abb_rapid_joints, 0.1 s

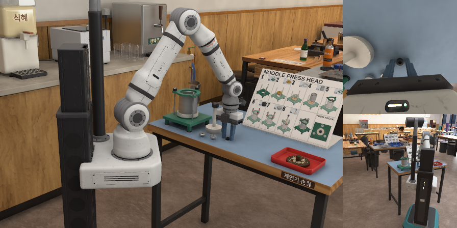R joints -21 27 118 0 35 -21, 486 164 15, -1 0 -100, 67 -74 0, 30. Torso joints 392. Base. Camera 49 -1415 656, 11 94 -32, 99 -11 3
MoveAbsJ [-21.0,27.0,118.2,0.1,35.1,-21.2], vmax, fine, tool0;
g_MoveTo 30.3;
Set_torso [391.6];
Set_base [0.0,0.0,0.0];

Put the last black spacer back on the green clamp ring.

MoveAbsJ [-21.0,27.1,118.3,0.1,34.9,-21.2], vmax, fine, tool0;
g_MoveTo 0.0;
Set_base [0.3,0.0,0.0];
